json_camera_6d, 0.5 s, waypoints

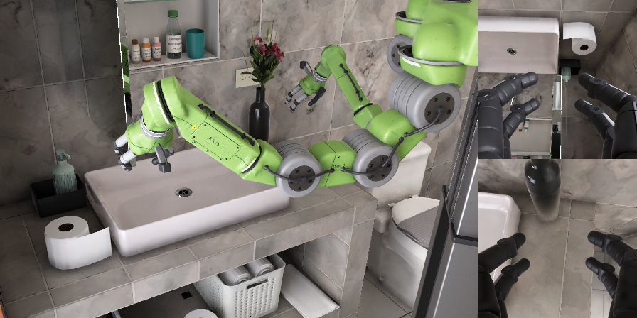R 224 -209 1856, -35 51 79, 79 -30 54, 73, tips 18 -45 146, 18 44 147, -18 44 147, -18 -44 147. L -219 -6 1115, -36 39 85, -87 21 -46, 46, tips 18 31 147, 18 -31 147, -18 -31 147, -18 31 147. Camera 945, 3 -89 -46
{"right": {"position": [0.224, -0.209, 1.856], "rotation": [-0.508, -0.810, 0.294, 0.787, -0.298, 0.541], "gripper": 0.073, "thumb": [0.018, -0.045, 0.146], "index": [0.018, 0.044, 0.147], "middle": [-0.018, 0.044, 0.147], "ring": [-0.018, -0.044, 0.147]}, "left": {"position": [-0.219, -0.006, 1.115], "rotation": [0.353, 0.899, -0.260, -0.865, 0.208, -0.456], "gripper": 0.046, "thumb": [0.018, 0.031, 0.147], "index": [0.018, -0.031, 0.147], "middle": [-0.018, -0.031, 0.147], "ring": [-0.018, 0.031, 0.147]}}

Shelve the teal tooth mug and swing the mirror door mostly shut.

{"right": {"position": [0.223, -0.209, 1.856], "rotation": [-0.509, -0.809, 0.294, 0.787, -0.298, 0.541], "gripper": 0.072, "thumb": [0.018, -0.045, 0.146], "index": [0.018, 0.044, 0.147], "middle": [-0.018, 0.044, 0.147], "ring": [-0.018, -0.045, 0.147]}, "left": {"position": [-0.233, -0.018, 1.137], "rotation": [0.354, 0.898, -0.260, -0.865, 0.209, -0.456], "gripper": 0.030, "thumb": [0.018, 0.022, 0.147], "index": [0.018, -0.023, 0.147], "middle": [-0.018, -0.023, 0.147], "ring": [-0.018, 0.023, 0.147]}}
